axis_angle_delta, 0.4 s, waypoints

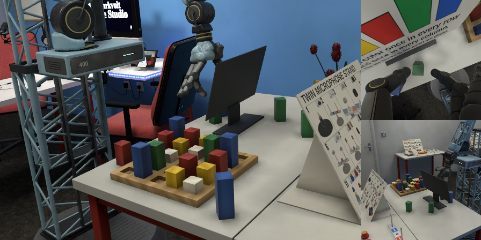R 470 278 930, 21 -9 -97, -35 -94 1, 50, tips 0 -37 176, 30 124 157, 0 36 178, -30 116 164. Camera 1394 -862 1302, -66 68 -31, 73 67 -7

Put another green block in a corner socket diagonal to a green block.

position: -0.2 0.8 -1.2; rotation: 0.28 -0.88 -0.39 0.9; thumb: 0.0 0.0 0.0; index: 0.0 0.0 0.1; middle: 0.0 0.0 0.0; ring: 0.0 0.6 -0.5
